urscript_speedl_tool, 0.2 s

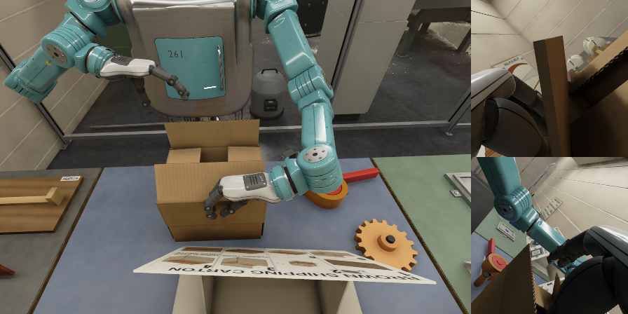R -174 301 485, 46 88 -10, 87 -47 -18, 96, tips 15 -12 123, 21 106 124, 4 107 125. L -44 431 264, -49 87 -8, 86 50 12, 8, tips 15 -35 124, 21 -59 125, 4 -58 125. Base. Camera 616, -2 71 70, 100 2 0

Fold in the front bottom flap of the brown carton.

speedl(in_tool([0.000, 0.000, 0.000, 0.00, 0.00, 0.00]), a=5) # right
rq_move(0) # right
set_thumb([0.090, 0.056, 0.012]) # right
set_index([0.005, 0.031, -0.012]) # right
set_middle([0.003, 0.019, 0.000]) # right
speedl(in_tool([0.000, 0.000, 0.000, 0.00, 0.00, 0.00]), a=5) # left
rq_move(233) # left
set_thumb([0.000, 0.000, 0.000]) # left
set_index([0.000, 0.000, 0.000]) # left
set_middle([0.000, 0.000, 0.000]) # left
set_base([0.000, 0.000, 0.00])
